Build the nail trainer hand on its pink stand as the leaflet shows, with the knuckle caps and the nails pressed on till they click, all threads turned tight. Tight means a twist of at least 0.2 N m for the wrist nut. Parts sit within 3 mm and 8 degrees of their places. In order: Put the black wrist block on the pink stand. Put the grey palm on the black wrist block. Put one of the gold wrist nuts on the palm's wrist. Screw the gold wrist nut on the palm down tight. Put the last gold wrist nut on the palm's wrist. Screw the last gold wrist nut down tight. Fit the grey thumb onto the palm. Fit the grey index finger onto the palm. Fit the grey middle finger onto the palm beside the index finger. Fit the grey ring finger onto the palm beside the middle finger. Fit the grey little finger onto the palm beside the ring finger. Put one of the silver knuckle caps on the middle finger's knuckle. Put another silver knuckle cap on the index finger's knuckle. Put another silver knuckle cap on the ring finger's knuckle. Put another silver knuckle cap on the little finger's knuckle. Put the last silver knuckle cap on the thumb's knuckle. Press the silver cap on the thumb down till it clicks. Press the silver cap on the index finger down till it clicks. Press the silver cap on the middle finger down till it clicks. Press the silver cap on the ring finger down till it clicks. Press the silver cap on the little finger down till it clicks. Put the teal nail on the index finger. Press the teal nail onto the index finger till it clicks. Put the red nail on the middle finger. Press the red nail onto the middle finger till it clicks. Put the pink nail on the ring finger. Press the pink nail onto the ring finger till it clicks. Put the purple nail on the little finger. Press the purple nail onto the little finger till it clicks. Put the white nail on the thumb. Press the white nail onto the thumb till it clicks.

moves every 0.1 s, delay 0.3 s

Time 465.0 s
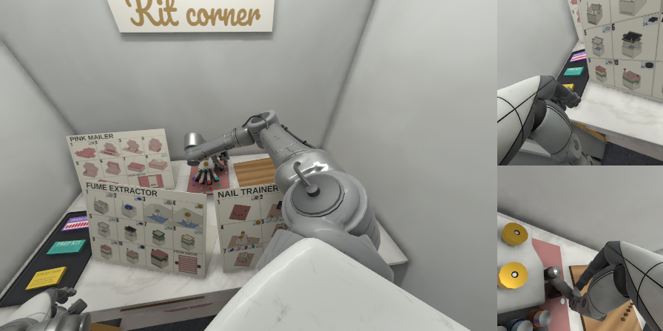C542 R470651420530594486554495584003t516537634i517564636m507549568r488547561e519571373 L401633264500600500579500439104t509510633i525388635m506387635r489387631e435647193 E447541

Rt504511497
R500499499t504511497
R500500499t503508498i501492498
Rt501503499i500497499
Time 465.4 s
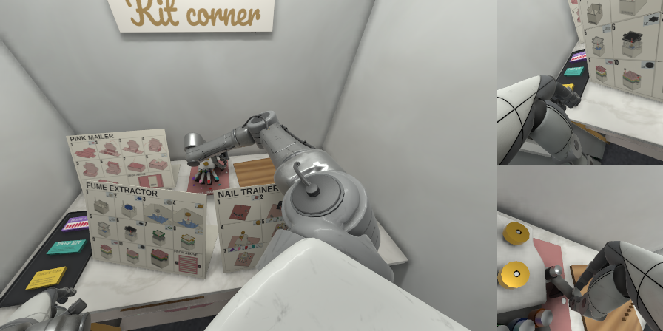C542 R470652420530595486554495584003t516537634i517564636m507549568r488547561e519571373 L401633264500600500579500439104t509510633i525388635m506387635r489387631e435647193 E447541

Rt500499500i500501500
hold
Rt500499500
Rt500499500i500501500
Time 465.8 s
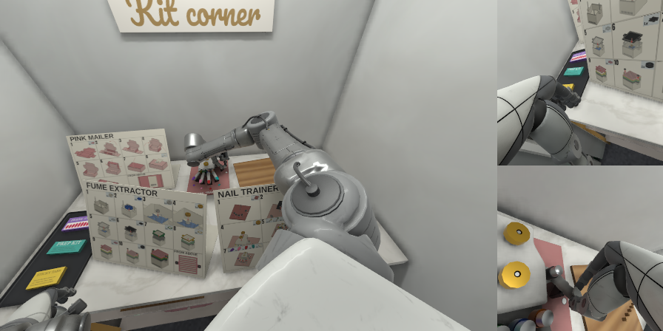C542 R470652420530595486554495584004t516536634i517564636m507549568r488547561e519571373 L401633264500600500579500439104t509510633i525388635m506387635r489387631e435647193 E447541

Rt500497500i500503500
Rt499496500i499505500
Rm500500502r500499502
Rt500499500m500501504r500498505
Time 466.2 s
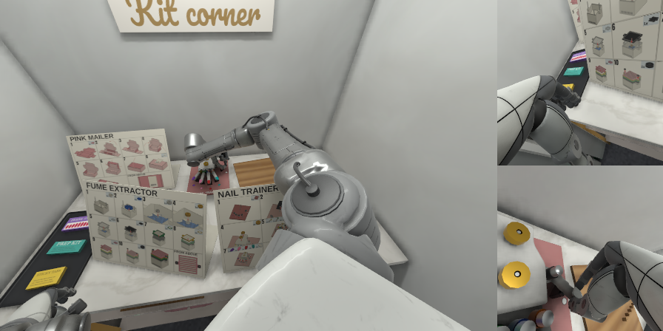C542 R470652420530595486554495584006t516535634i517566636m507549568r488547561e519571373 L401633264500600500579500439104t509510633i525388635m506387635r489387631e435647193 E447541

R501498498501500501500i500500499m500500505r501497507
R502492498503500506500m499498508r501498507
R503487498506500512500t500501500i500497499m499498509r501499506e524486505
R503488498506500515500t500502500i500497500e529488504
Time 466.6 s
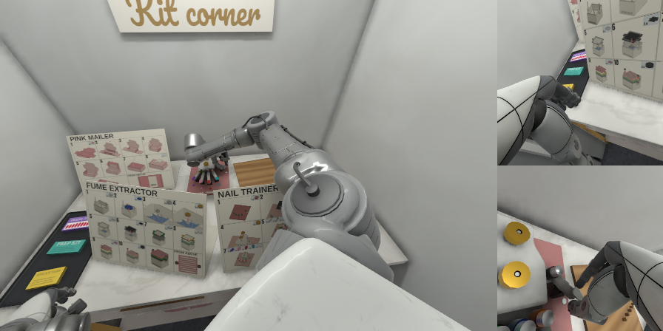C542 R470652420530595487554495584012t515531634i516571636m507549571r489545564e519571373 L401633264500600500579500439104t509510633i525388635m506387635r489387631e435647193 E447541

R502493498506500514500t501506499i501493499m500500501r499500500e525494502
R501497498505500513500t500501500i500499500m500500501r500500501
R500497499505500512500t500502500i500498500
R500498499503500508500t500498501i499503501r500500501
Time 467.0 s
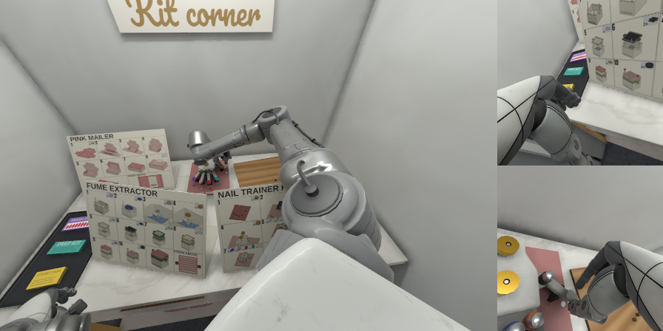C542 R470649420514599494554498584008t516533634i517568635m507547580r490543571e528567375 L401633264500600500579500439104t509510633i525388635m506387635r489387631e435647193 E447541

hold
hold
Rt500502500i500498500
Rt501506500i501495500
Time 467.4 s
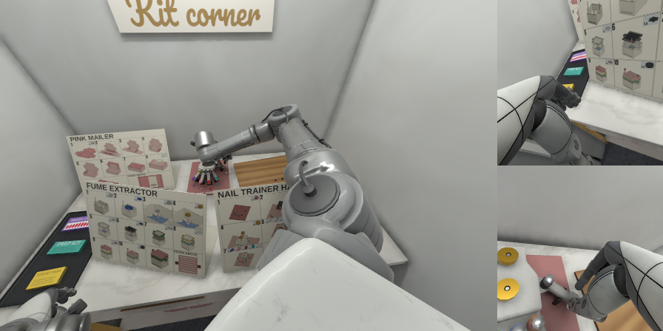C542 R469648420500600500554500584006t516534634i517567635m507547580r489543571e536566375 L400633264500600500579500439104t509510633i525388635m506387635r489387631e435647193 E447541

Ri501494500
Rt501505500i501494500
R500498498t501505500i500494500
Rt501504500i500494500
Rt501504500i501495500
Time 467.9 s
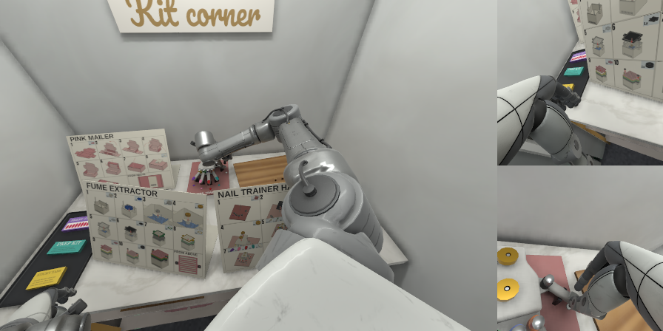C542 R469648420500600500554500584001t516538634i517563636m507547580r489543571e536566375 L400633264500600500579500439104t509510633i525388635m506387635r489387631e435647193 E447541

Rt500501500i500497499
R501499499t500506498i501493497m500500499r500500499
R501502499t501511496i502489496m500500496r500500497
R501506499t501509497i502491497r500500497
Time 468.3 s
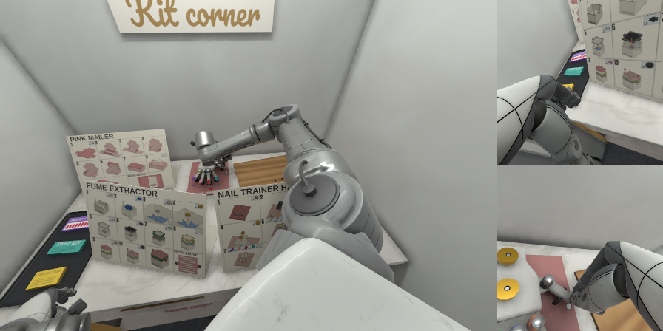C542 R469648420500600500554500584000t517543635i518557636m507547580r489543571e536566375 L400633264500600500579500439104t509510633i525388635m506387635r489387631e435647193 E447541

R500507498t500504499i500495499m500500496r500500497
R500507498t500506498i500493498m500500497r500500497
R500508499t501508497i501491497m500500497r500500497
R500508499t501510497i502490497m500500497r500500497
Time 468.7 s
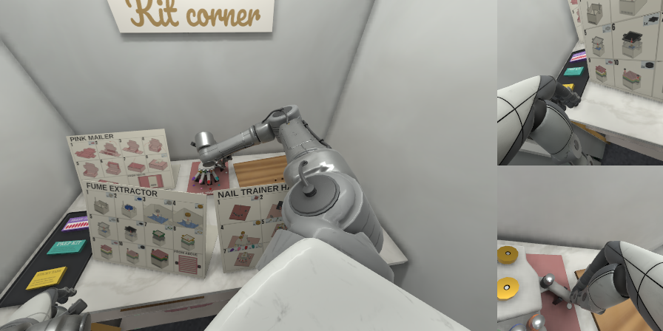C542 R469650420500600500554500584000t517544634i519556636m507547577r489544569e536567375 L400633264500600500579500439104t509510633i525388635m506387635r489387631e435647193 E447541

Rt501511496i502489496m500500497r500501497
R500508498t501512496m500500497r500501497
Rt501512496m500500497
Rt501512496m500501497r500501498
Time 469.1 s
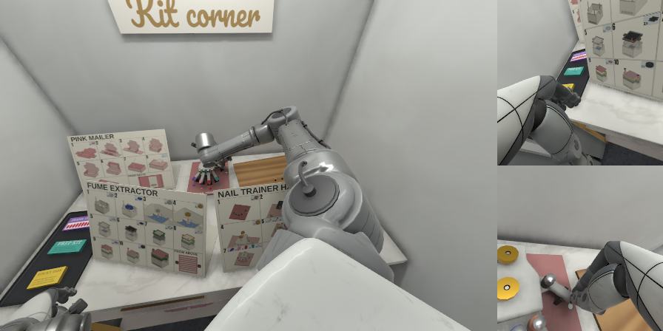C541 R469650421500600500554500584000t517543634i518555635m507547573r489544565e536568376 L400633265500600500579500439104t509510633i525388635m506387635r489387631e435647194 E447541

R500506498t501512496r500501498
R500500498t501512496
R500493498t501512496m500501499r500501499
R500486498t501512496
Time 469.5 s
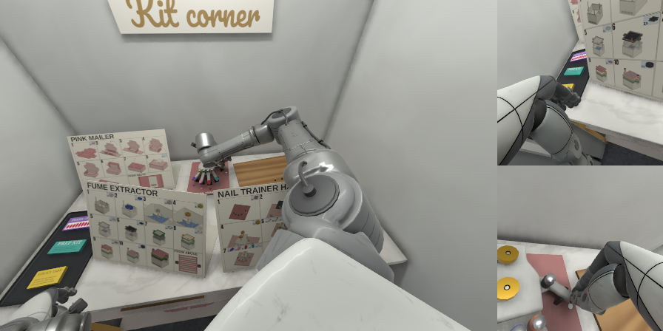C541 R469650421500600500554500584000t517543634i518554635m507547569r489545562e535568376 L400633265500600500579500439104t509510633i525388635m506387635r489387631e435647194 E447541

R500478497t501507499i501496499m500500501r500500501
R500469497t500501500i500503501m500499504r500499503
R499463496t498488500i498520503m500498508r500499506e501480502
R498457495t497479499i498525500m500499510r500499506
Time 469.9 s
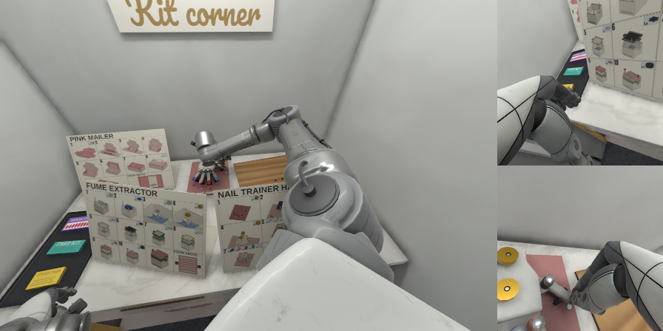C542 R469648420500600500554500584000t517543634i518554635m507548568r489546560e537566374 L400633264500600500579500439104t509510633i525388635m506387635r489387631e435647193 E447541

R495453492t497479499i498524500r500499506
R491453485i499516498m500500502r500499505
R486458478i499506499m500500502r500499504
R481470469i500500499
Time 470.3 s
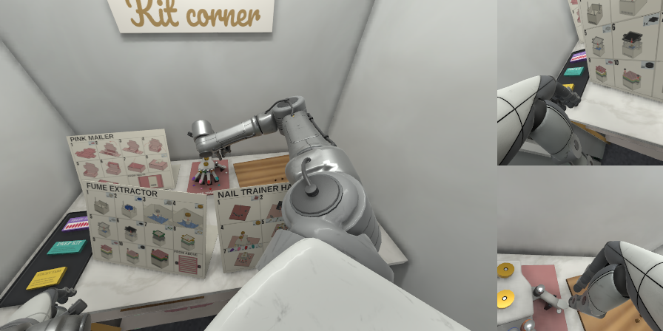C542 R469634419500600500554500584008t516533635i517568638m507546576r489545566e539559375 L400633264500600500579500439104t509510633i525388635m506387635r489387631e435647193 E447541

R476483463e479497501
R475493462e475502501
R478498466e476502501
R484500474e481498501
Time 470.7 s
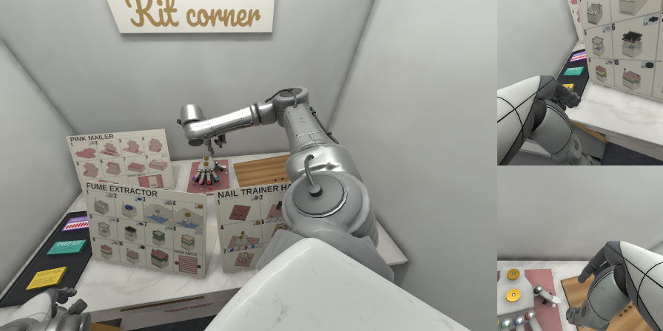C542 R463617411499600500554500584028t514520634i516582636m507547580r489544571e537553376 L400633264500600500579500439104t509510633i525388635m506387635r489387631e435647193 E447541

R490499482e485493499
R495498490e489494499
hold
R500499498
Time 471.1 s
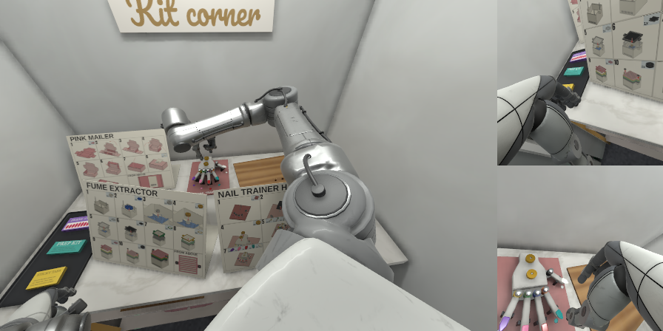C542 R455616398500600500554500584028t514520634i516581636m507547580r489543571e529552376 L401633264500600500579500439104t509510633i525388635m506387635r489387631e435647193 E447541

hold
hold
hold
hold
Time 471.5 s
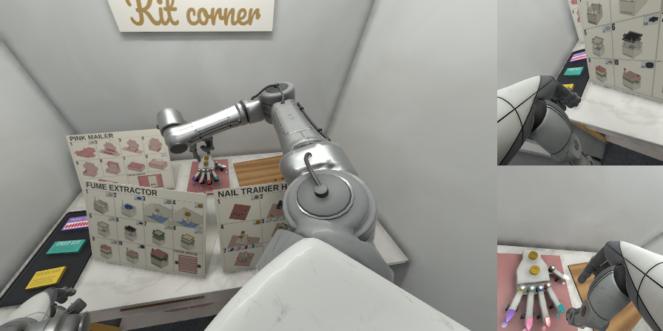C542 R453615396500600500554500584028t514520634i516581636m507547580r489543571e527549376 L401632264500600500579500439104t509510633i525388635m506387635r489387631e435647193 E447541

hold
hold
hold
hold
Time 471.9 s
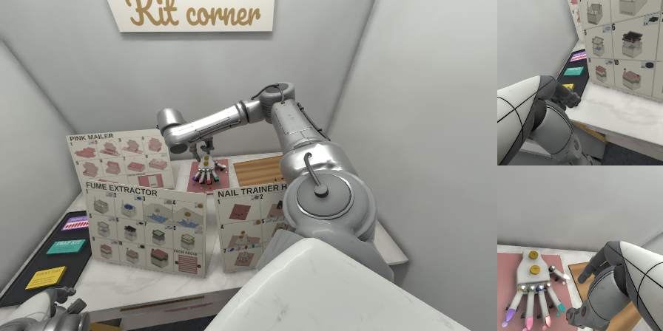C542 R453615396500600500554500584028t514520634i516581636m507547580r489543571e527550376 L401632264500600500579500439104t509510633i525388635m506387635r489387631e435647193 E447541

hold
hold
hold
hold
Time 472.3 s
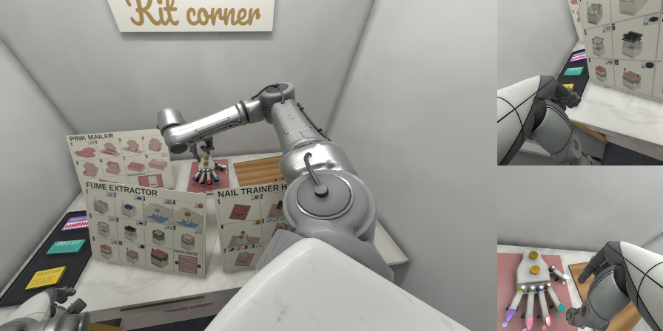C542 R453615396500600500554500584028t514520634i516581636m507547580r489543571e527550376 L401632264500600500579500439104t509510633i525388635m506387635r489387631e435647193 E447541

done
